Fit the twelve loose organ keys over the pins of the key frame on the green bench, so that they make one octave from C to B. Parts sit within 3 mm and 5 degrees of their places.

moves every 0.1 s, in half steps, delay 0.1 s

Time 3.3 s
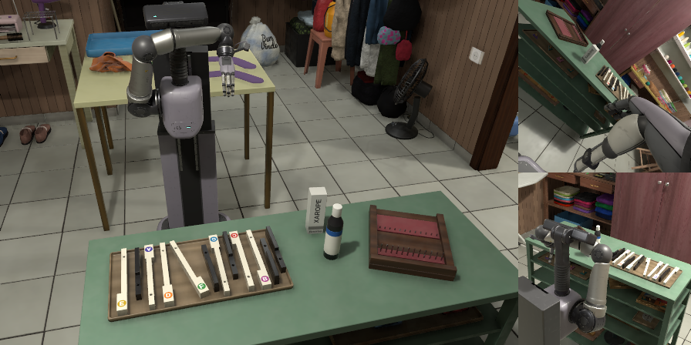C534 R474667641500600500511500401081t513490603i518589604m503590605r489590602e401630637

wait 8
Ri501500500r500491501
Rm501500500r500464495
Ri502500500m502500500r502446473
Rr502456456
Rr502479460
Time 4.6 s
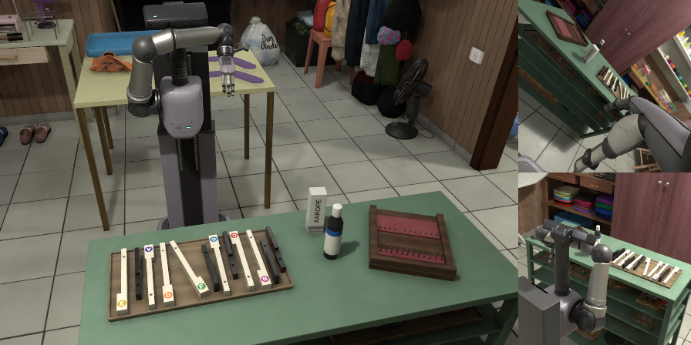C534 R474667641500600500511500401081t513490603i519589604m505590605r490544589e401630637

hold
hold
R498500497t500501500i500499500m500499500r500500497
R487500485t500509501i500488501m500491500
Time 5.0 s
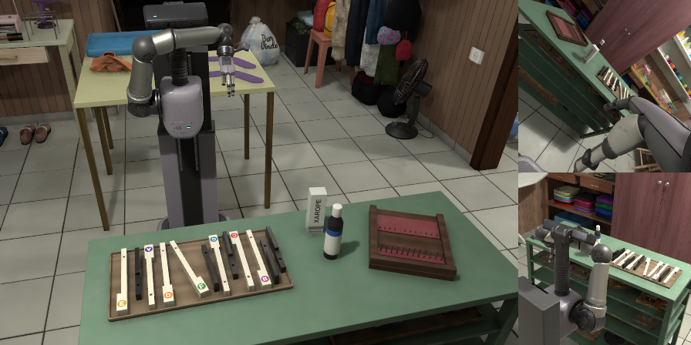C534 R474667641500600500511500401081t513489603i520589604m505590605r491534557e401630637

R477500470t500511501i500485501m500488500
R478500472t500515501i500487500m500488500
Rt500513500i500489500m500488500
Rt500512500i500488500m500488500
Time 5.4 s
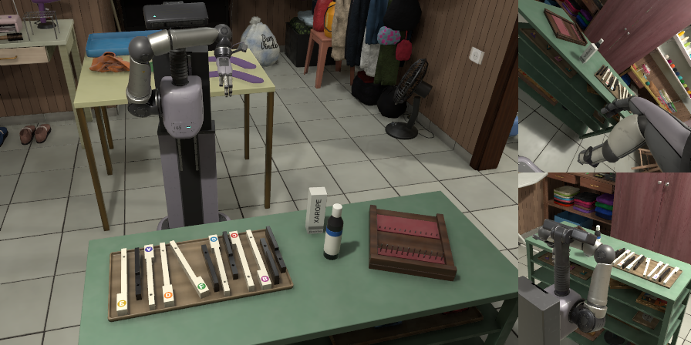C534 R471667637500600500511500401060t513503605i520574605m505577605r491534556e397630634

Rt500513500i500488500m500488500
Rt500512500i500488500m500488500
Rt500511500i500495500m500488500
Rt500503500i500495500m500495500
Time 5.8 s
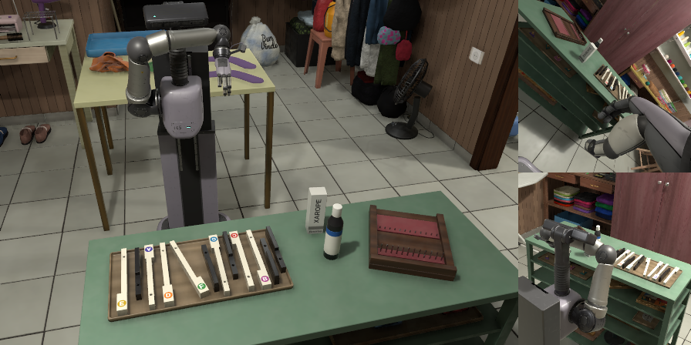C534 R471667637500600500511500401031t513517605i520559605m505562605r491534556e397630634

R502498499t500503500m500495500
R504498495498500497500t500504499i500497499m500497499
R508496490495498493500t500501500i500499500m500499500
R515492483492496489500t500507499i500496500m500497499
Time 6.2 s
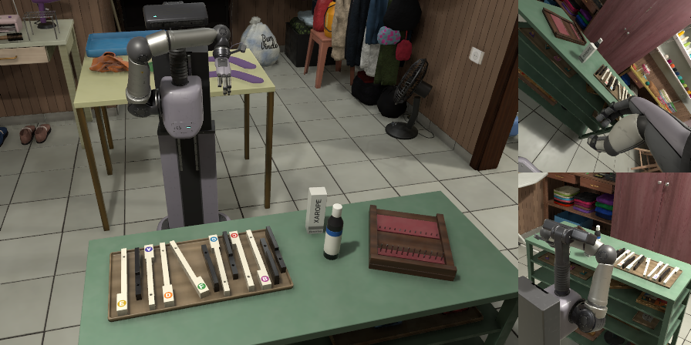C534 R471667636501600499511499401021t513522604i520556605m505556605r491534556e397630634

R519486475489496484500t500499500i500501500m500500501
R526482467483494480500t500500501i500501500
R530476459480492475500t500498500i500502500m500501500
R536470453475488471500e478496500
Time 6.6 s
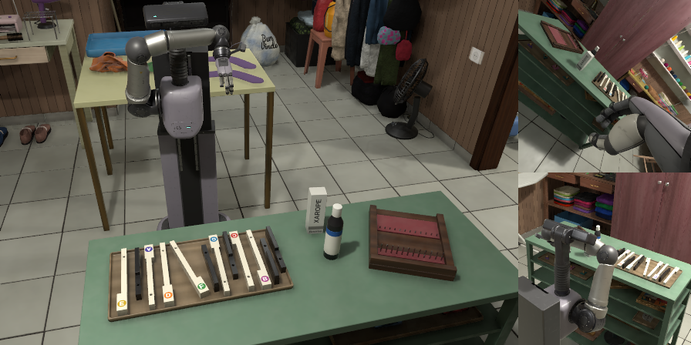C534 R475665632510599493513492401021t513523605i520556605m505556606r491534556e395630633

R539460448473484468500e474496501
R540452445466480465500
R543442446463476465500
R541434447458472464500e466498497
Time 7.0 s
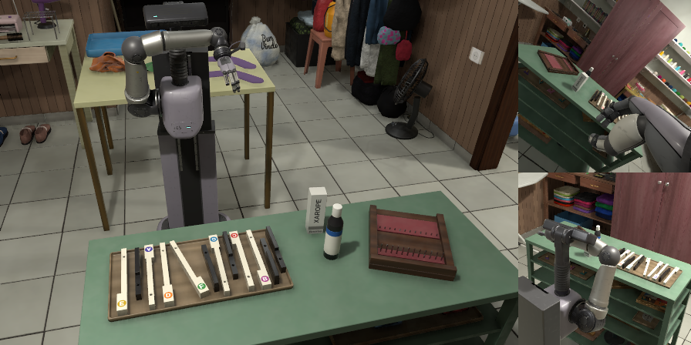C534 R482658623529594479519473405021t513523604i520556605m505556605r491534556e391629633

R541428450453468464500e464498498
R536422458449462465500e460498499
R532420468445458470500e457500498
R527420479440452476500e454500498
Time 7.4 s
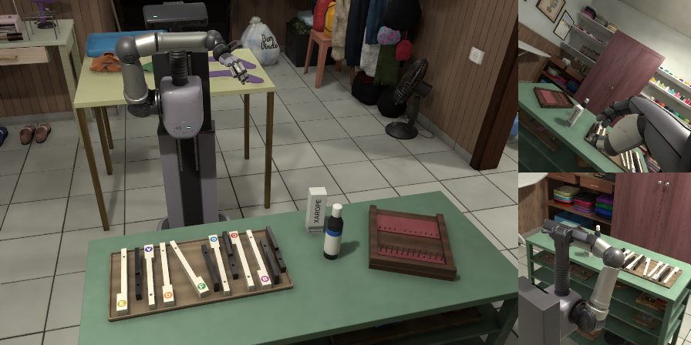C534 R489646615551578464527446420021t513523604i520556605m505556605r491534556e385629633

R521428492437448483500e452502497
R515438507433444491500e450504498
R507456520431442499500e447506498
R497480531428438509500e444508497
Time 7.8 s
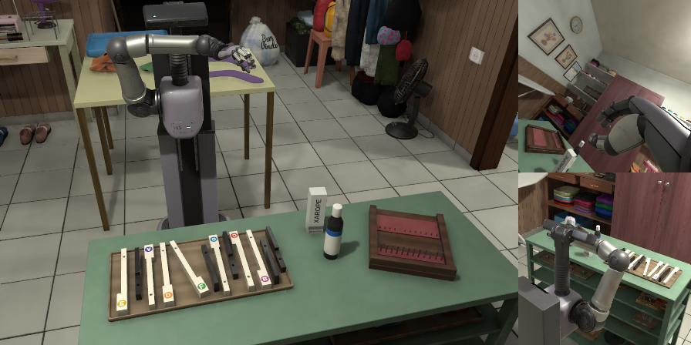C534 R493634613569558458539420454021t513523604i520556605m505556605r491534556e377630632

R486506536427438521500e443510498
R474534535425440533500e440514498
R457560525425444543500e437516500
R436582503425450553500e428520501
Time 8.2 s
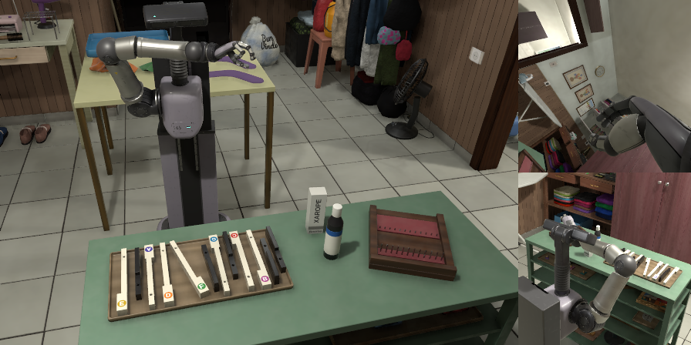C534 R491634619577550461556417505021t513523604i520556605m505556605r491534556e368631632

R409596471426462561500
R378600426426476566500
R338590376428494565500e388550514
R299576330434512559500e374570519
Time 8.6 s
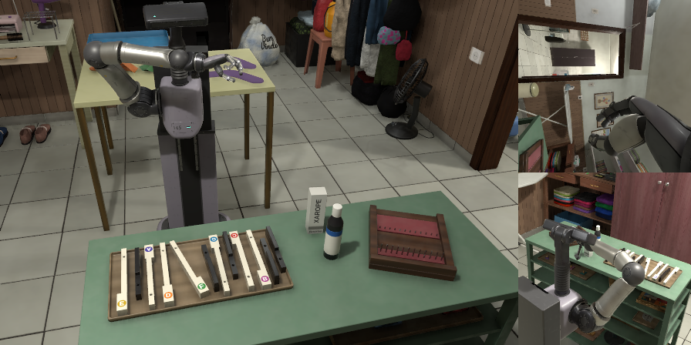C534 R475649613569556453572449547021t513523604i520556605m505556605r491534556e353637633

R265568303444528549500e367588527
R241572296456540543500e370604534
R220596305479550539500e381616539
R203636319515566536500e397624538
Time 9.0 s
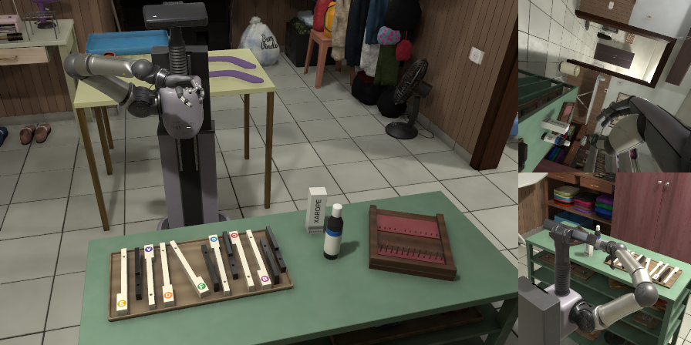C534 R437661581546553428588485546021t513523604i520556605m505556605r491534556e332653637

R216664352554584526500e423612529
R254662391580598513500e450584520
R302640429586604501500e474552508
R340612453582608492500e488530501
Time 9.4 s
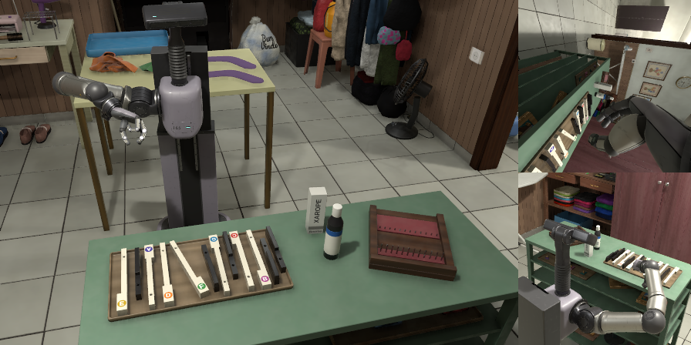C534 R393686558507576435600492501021t513523604i520556605m505556605r491534556e322668641

R364592466573610486500e495516496
R377578474566612483500e498510494
R386566480558614482500e500506493
R391560483549614483500e501504492
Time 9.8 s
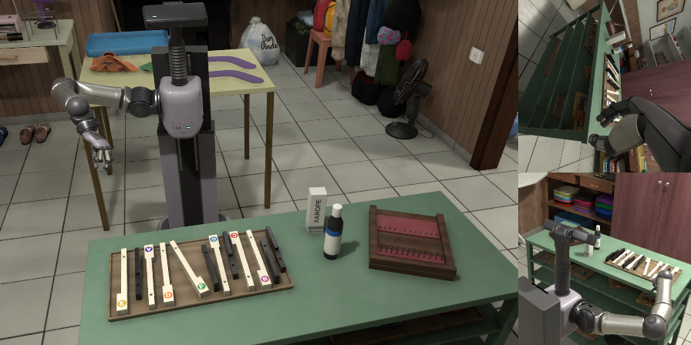C534 R369703553485596475582497442021t513523604i520556605m505556605r491534556e321671640

R393554487541614486500e501504492
R394550491534614489500e501504494
R396546494528614491500e501506494
R398544498521612492500e501504494
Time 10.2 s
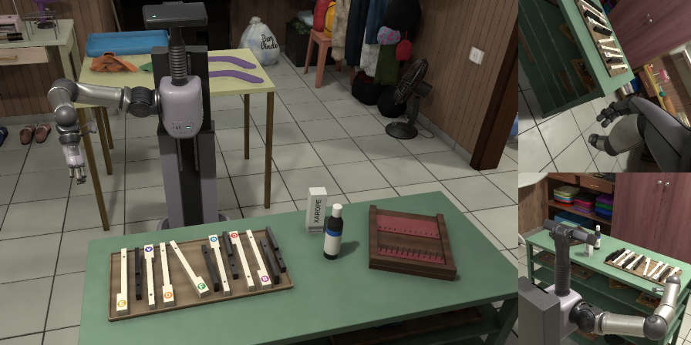C534 R352712552488599508532511406021t513523604i520556605m505556605r491534556e321672639

R400538499515608494500e500508493
R402534503509606499500e499506496
R403530504506602501500e500508493
R407526506501596504500
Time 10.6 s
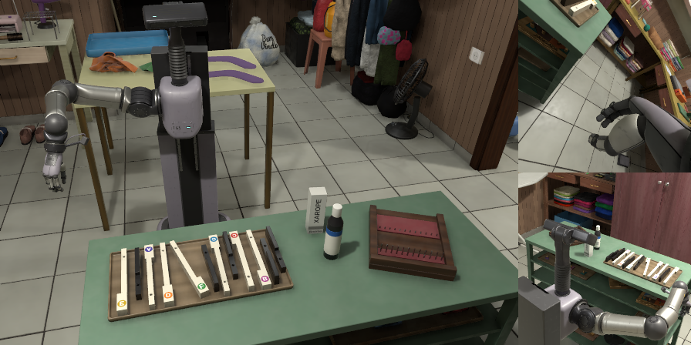C534 R335718553501598521474520406021t513523604i520556605m505556605r491534556e321673638

R411522508497592507500
R415518511494586509500
R420514512491580509500
R427510514490572510500e499506498
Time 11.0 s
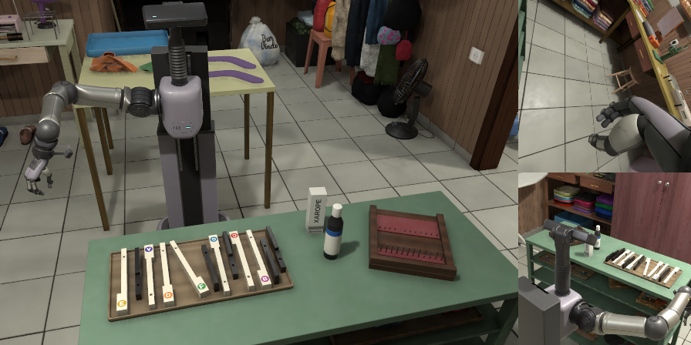C534 R321722554508598517430518431021t513523604i520556605m505556605r491534556e321673637

R431508514488566511500e499506498
R439506513489560512500e499508496
R446504513489554512500
R453502513489546512500
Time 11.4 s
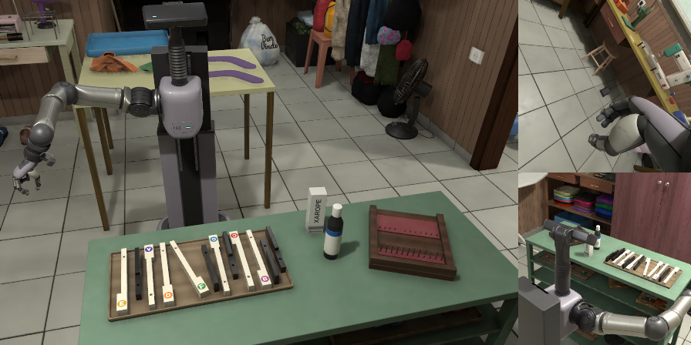C534 R310724555507599509409510460021t513523604i520556605m505556605r491534556e321674637

R459500511491540511500
R466498511491532509500
R474498508493526507500
R481498508495518506500
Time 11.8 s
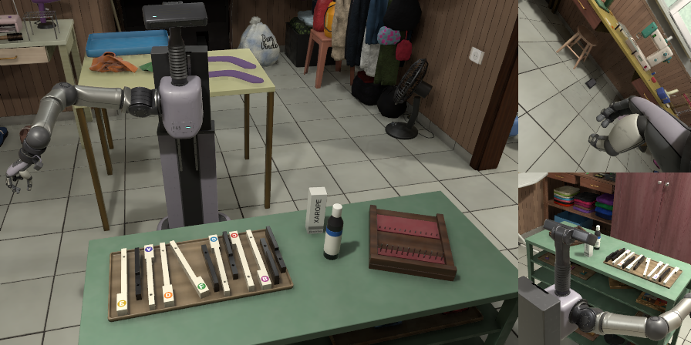C534 R303724557503600502402503480021t513523604i520556605m505556605r491534556e321674637

R489498505496512505500
R495498503
hold
hold
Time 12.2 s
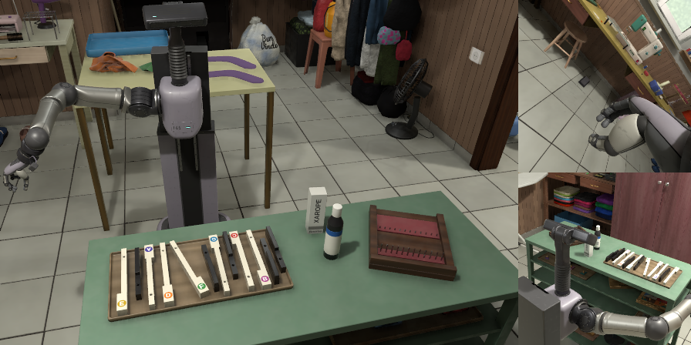C534 R301724557500600500401500487021t513523604i520556605m505556605r491534556e321674637

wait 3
R503496500
hold
hold
B502502500
B507508501
R504498499 B514516503
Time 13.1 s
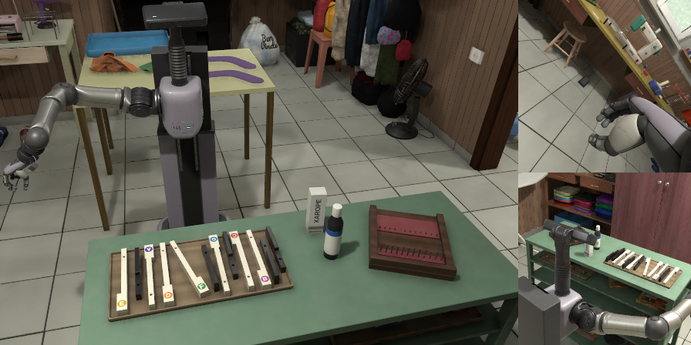C534 R302724557500600500401500487021t513523604i520556605m505556605r491534556e323674636

B521525505
B527533506
B532539506
B536543507
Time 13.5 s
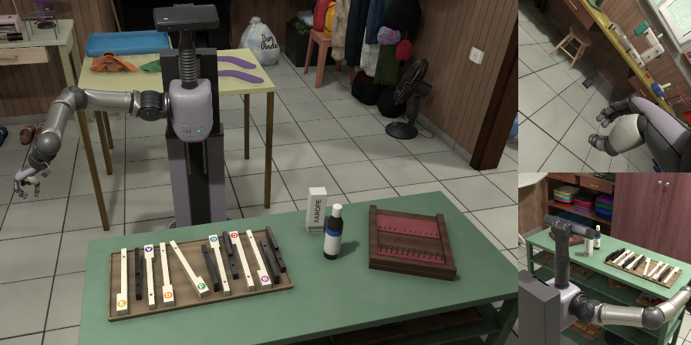C534 R319724545500600500401500485021t513523604i520556605m505556605r491534556e338674624

B540547508
B542550509
B542550509
B540549508
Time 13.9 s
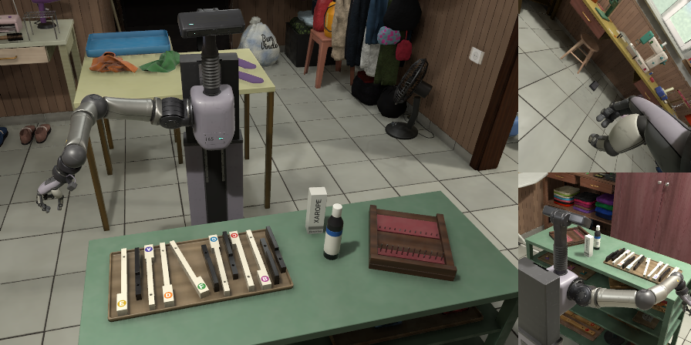C534 R347724526500600500402500483021t513523604i520556605m505556605r491534556e363674606

B538546508
B535542507
B531536506
B526530505
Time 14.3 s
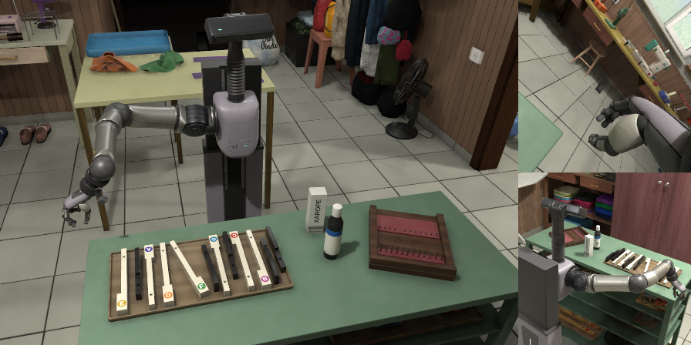C534 R371724511500600500402500481021t513523604i520556605m505556605r491534556e386674592

B519523504
B512515503
hold
B501501500
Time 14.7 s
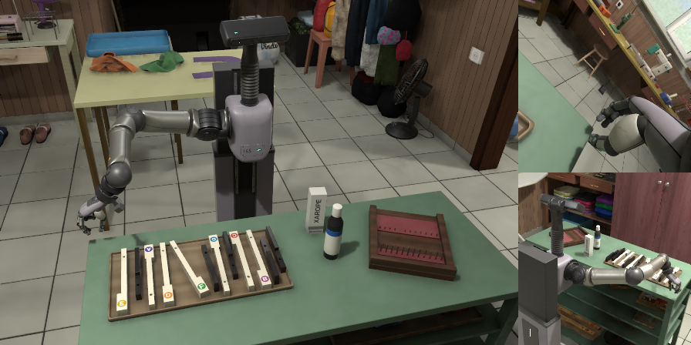C534 R380724505500600500402500480021t513523604i520556605m505556605r491534556e394674586

hold
B502502500
B503503501
B503504501
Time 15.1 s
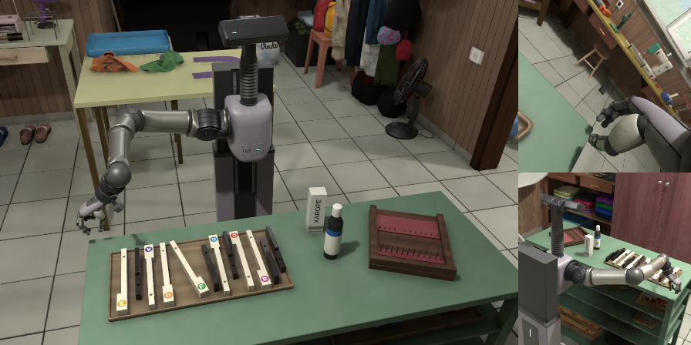C534 R380724505500600500402500480021t513523604i520556605m505556605r491534556e395674586

B503504501
B504505501
B505506501
R503498500 B505506501
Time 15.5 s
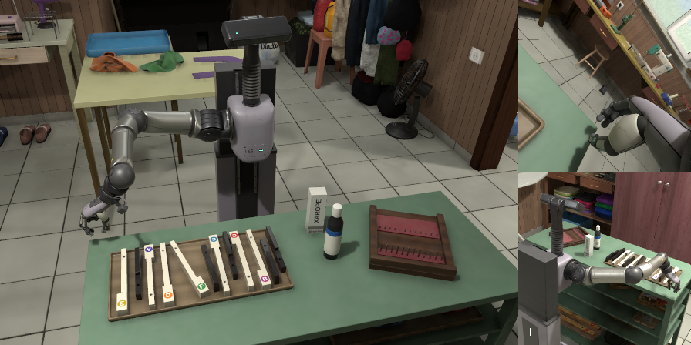C534 R383724504500600500402500479021t513523604i520556605m505556605r491534556e397674584

B506506501
B506507501
B506507501
B506507501
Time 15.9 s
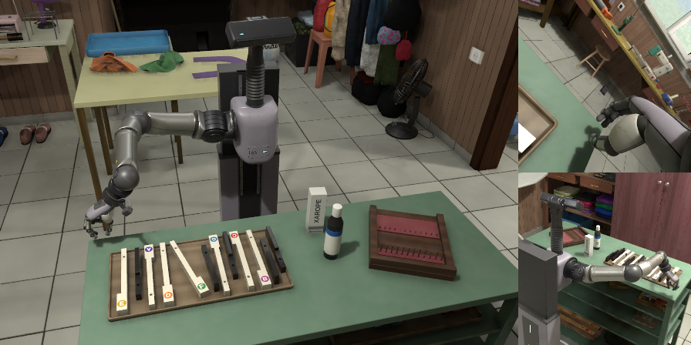C534 R387724501500600500402500479021t513523604i520556605m505556605r491534556e401674582

B507508501
B507508501
B507508502
B507508502
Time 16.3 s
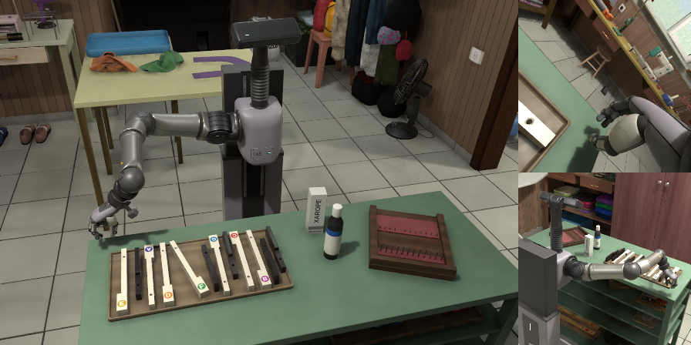C534 R392724498500600500402500479021t513523604i520556605m505556605r491534556e405674579

B507508501
B506508501
B506508501
B506507501
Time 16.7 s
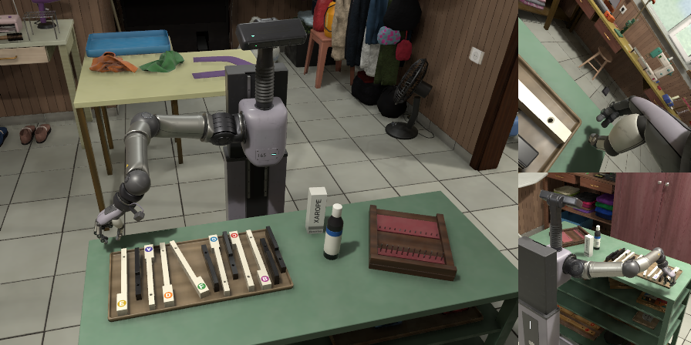C534 R396724496500600500402500478021t513523604i520556605m505556605r491534556e409674577

B506507501
B506507502
B505506501
B504505501
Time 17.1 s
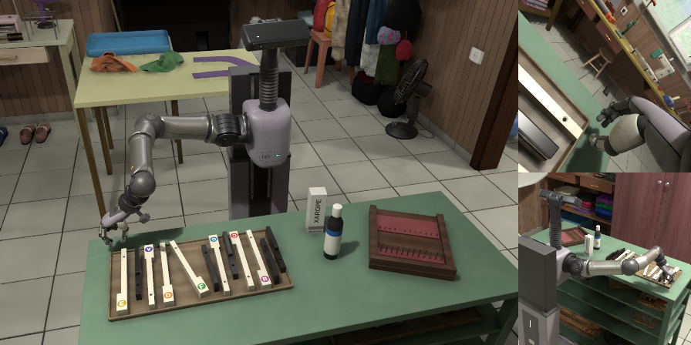C534 R400724493500600500402500478021t513523604i520556605m505556605r491534556e413674574

B504505501
B504504501
B503503500
B502503500
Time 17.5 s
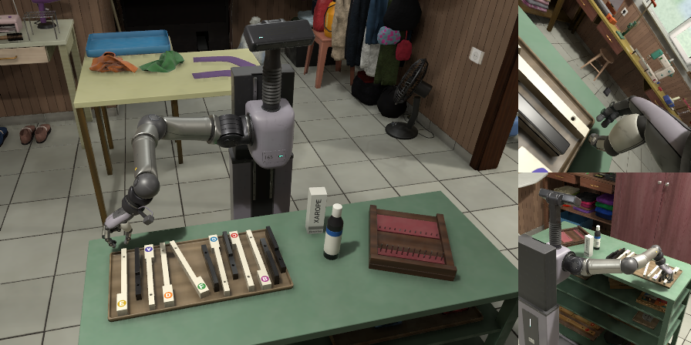C534 R402724492500600500403500478021t513523604i520556605m505556605r491534556e415674573

hold
B501501501
hold
hold
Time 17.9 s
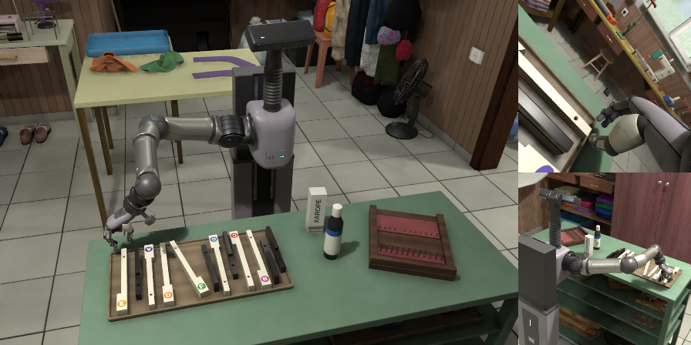C534 R403724492500600500403500478021t513523604i520556605m505556605r491534556e416674573

hold
B501501500
hold
B501501500
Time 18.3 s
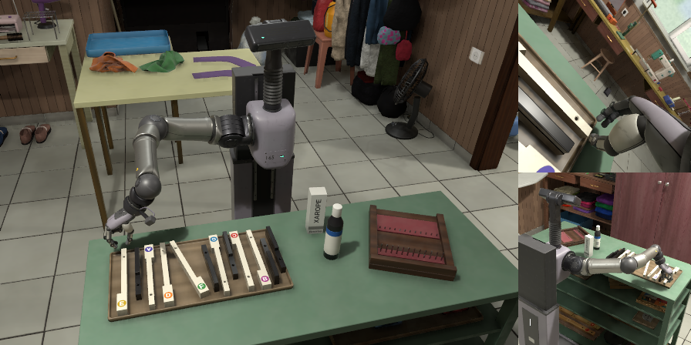C534 R403724491500600500403500478021t513523604i520556605m505556605r491534556e416674572

B501502500
B502502500
B502502500
B502502501
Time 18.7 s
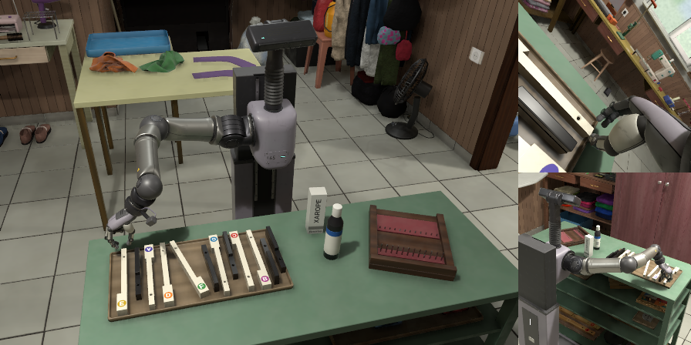C534 R404724491500600500403500478021t513523604i520556605m505556605r491534556e417674572

B502503501
B502503500
B502503500
B503503501
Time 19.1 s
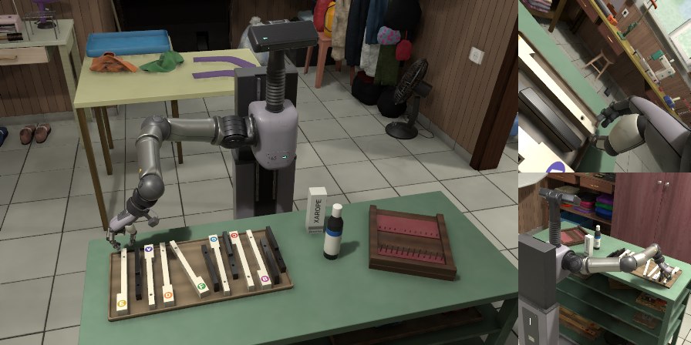C534 R406724490500600500403500477021t513523604i520556605m505556605r491534556e419674571

B503503501
B503503500
B503504500
B503504501
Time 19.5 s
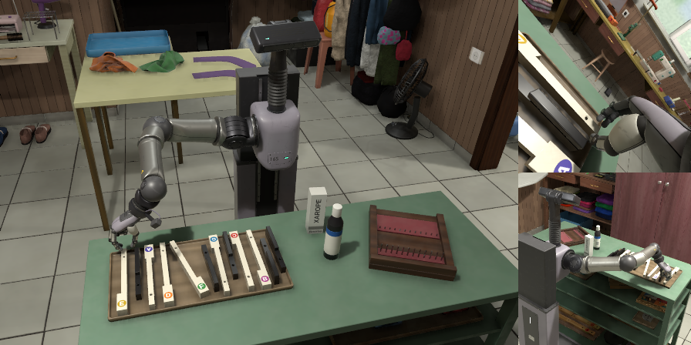C534 R408724489500600500403500477021t513523604i520556605m505556605r491534556e420674570

B503504501
B503504501
B504504501
B504504501
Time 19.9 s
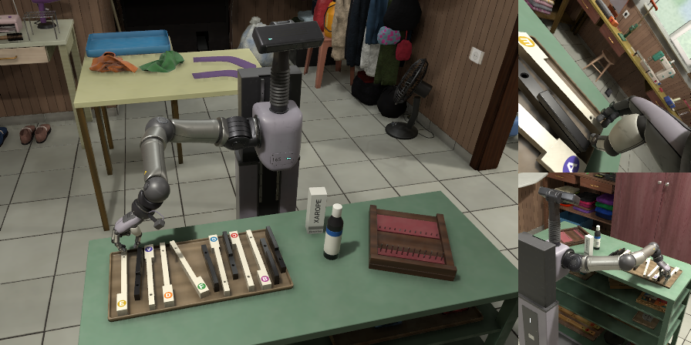C534 R410724488500600500403500477021t513523604i520556605m505556605r491534556e423674569

B503504500
B503504500
B504504501
B504504501
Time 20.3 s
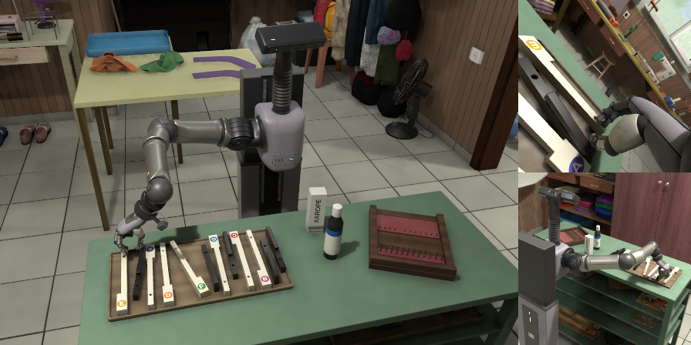C534 R413724486500600500403500477021t513523604i520556605m505556605r491534556e425674567

B503504501
B503504501
Rt500500501 B503504501
B503504500
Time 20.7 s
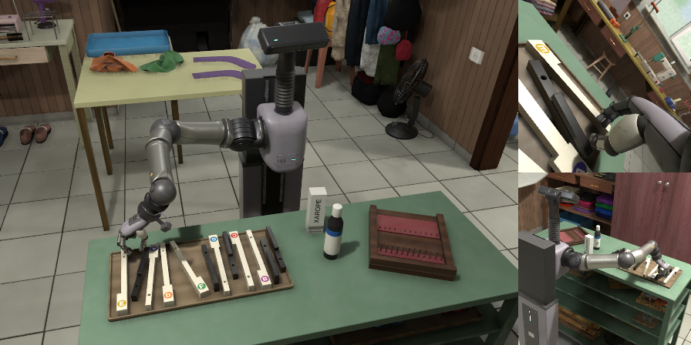C534 R415724485500600500403500476021t513523604i520556605m505556605r491534556e427674566

B503504500
B503503501
Rt500499500 B503503501
B503503500
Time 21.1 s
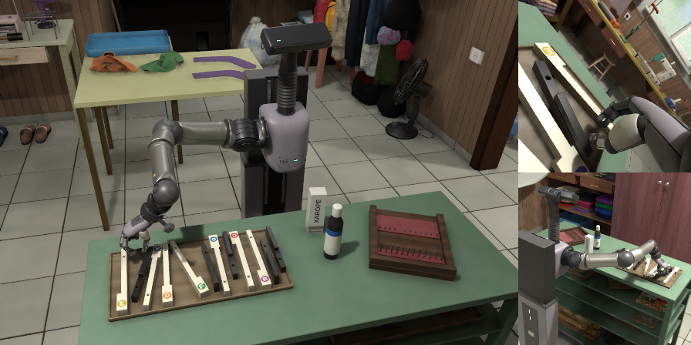C534 R417724484500600500403500476020t513523605i520556605m505556605r491534556e429674565

B503503500
B503503501
Rt500499500 B502503501
B502503500
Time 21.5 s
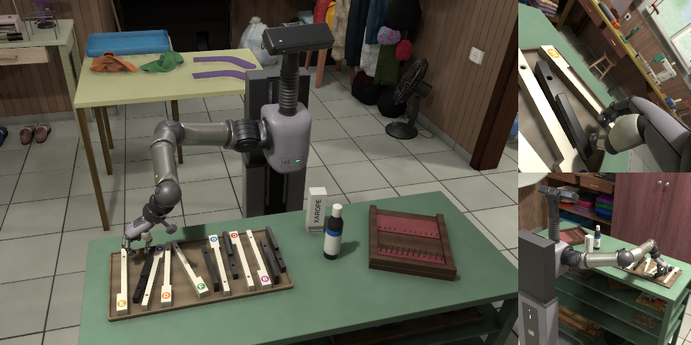C534 R419724483500600500403500476020t512523605i520556605m505556605r491534556e430674564

hold
B502502500
Rt500499500
B502502501
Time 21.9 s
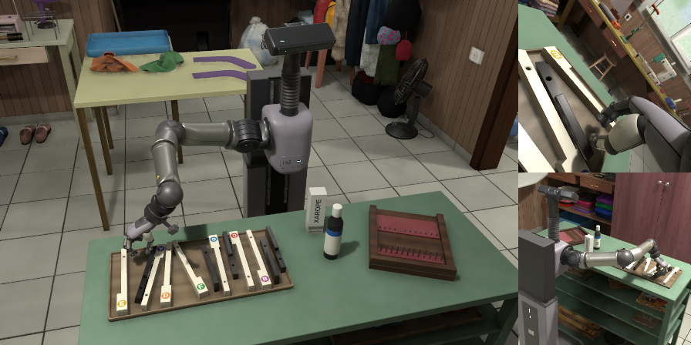C534 R420724482500600500403500476021t512523605i520556605m505556605r491534556e431674563

hold
hold
B500501500
hold
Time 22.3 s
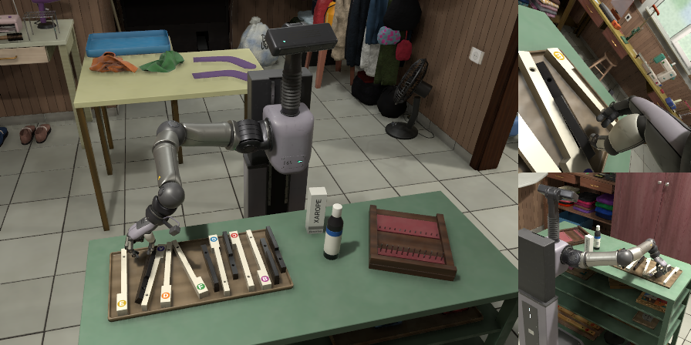C534 R421724482500600500403500476021t512522604i520556605m505556605r491534556e432674563

B501502500
B508508501
B517520503
Rt501500500 B525529505
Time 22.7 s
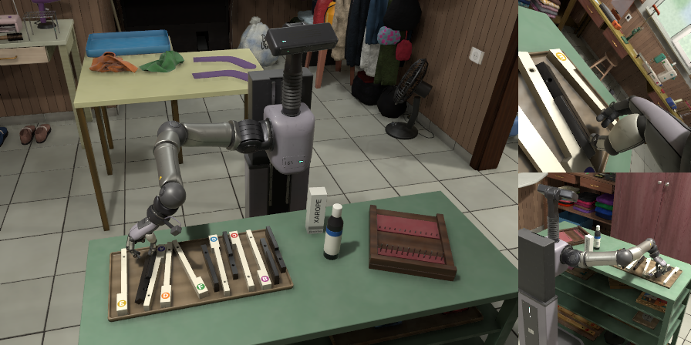C534 R425724480501600500403501476020t512524604i520556605m505556605r491534556e437674560

B526531506
B520524504
Rt500499500 B509511502
hold
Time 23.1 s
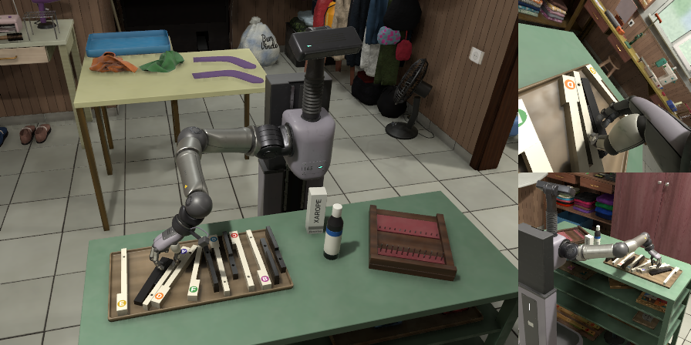C534 R441724471499600501403500474020t513523604i520556605m505556605r491534556e450674553

hold
hold
hold
hold
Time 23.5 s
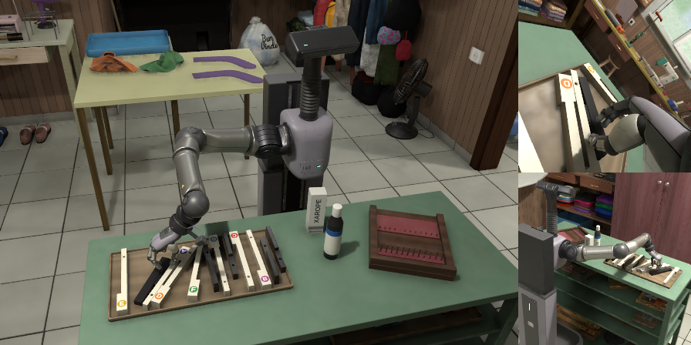C534 R439724472500600500403500474021t513522604i520556605m505556605r491534556e449674553

hold
hold
R501486502t500502500i500499500m500499500
R504474502t501511498i500495499m500495499r500500498
